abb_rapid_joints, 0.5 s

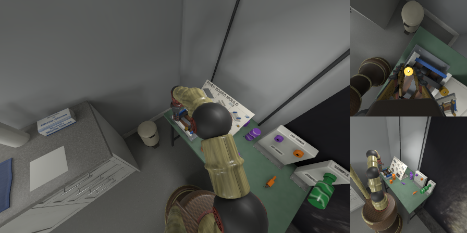R joints -56 33 26 68 0 51 -58, 418 578 88, 0 0 -100, 92 40 0, 24. Torso joints 246. Base. Camera 28 248 874, 41 37 -84, 67 -74 0
MoveAbsJ [-56.1,33.1,26.5,68.5,0.1,51.4,-57.7], vmax, fine, tool0;
g_MoveTo 24.4;
Set_torso [245.9];
Set_base [0.0,0.0,0.0];

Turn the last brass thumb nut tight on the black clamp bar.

MoveAbsJ [-56.0,33.2,26.3,68.3,0.0,51.7,11.8], vmax, fine, tool0;
g_MoveTo 0.0;
